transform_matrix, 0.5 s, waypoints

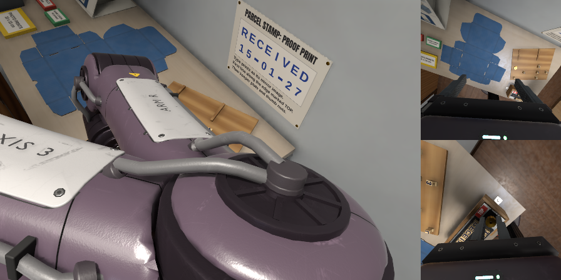R 272 -248 107, 0 0 -100, -82 -57 0, 24. L 571 152 396, 0 0 -100, 9 -100 0, 110. Base. Camera 145 -501 635, 51 34 -79, 64 -76 8
right matrix: 0.569 -0.822 0.003 0.272 -0.822 -0.569 -0.001 -0.248 0.002 -0.002 -1.000 0.107; gripper: 0.024
left matrix: 0.996 0.089 -0.004 0.571 0.089 -0.996 0.003 0.152 -0.004 -0.003 -1.000 0.396; gripper: 0.110
base: 0.000 0.000 0.000

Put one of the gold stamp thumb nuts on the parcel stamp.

right matrix: 0.569 -0.822 0.003 0.273 -0.822 -0.569 -0.001 -0.250 0.002 -0.002 -1.000 0.101; gripper: 0.000
left matrix: 0.996 0.089 -0.004 0.571 0.089 -0.996 0.003 0.153 -0.004 -0.003 -1.000 0.396
